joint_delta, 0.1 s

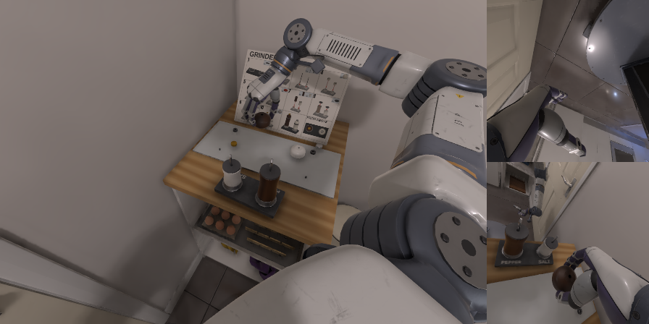R joints 109 76 -104 89 128 -80 -69, 488 -400 1061, 1 -1 -100, 19 98 -1, 48, tips 15 15 124, 24 79 125, 6 78 125, -10 42 56, -22 41 51. L joints 20 33 -83 81 58 -92 70, 118 216 583, -98 2 -21, -19 -46 87, 96, tips 15 12 123, 21 -106 124, 4 -106 125, -13 -107 122, -28 -104 102. Torso joints 701. Base. Head -37 47. Camera 114 -48 1412, 55 -41 -73, -60 -80 0

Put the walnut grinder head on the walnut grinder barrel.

R511534526595513451491486t501518497i499491498m500491498r500500500l501499500 B500500500
